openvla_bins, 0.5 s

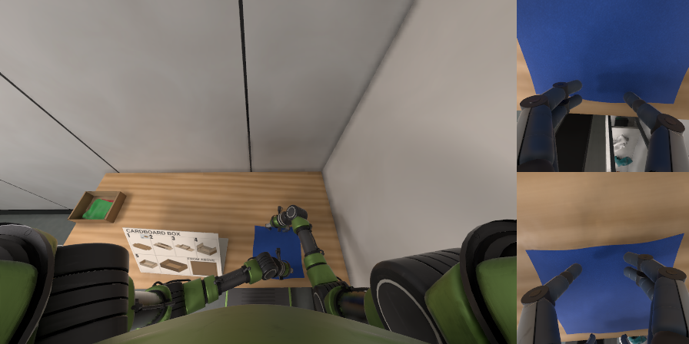R 106 319 969, 1 56 83, 100 1 -2, 59, tips 0 -39 146, 12 38 147, -12 37 147. L 97 492 853, -1 56 83, 100 3 0, 59, tips 0 39 145, 12 -38 147, -12 -37 146. Base. Camera 1020, 0 -56 -83

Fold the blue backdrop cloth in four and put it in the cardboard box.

129 135 133 128 128 128 121 128 128 128 128 128 128 128 128 128 131 132 135 128 128 128 121 128 128 128 128 128 128 128 128 128 128 128 128
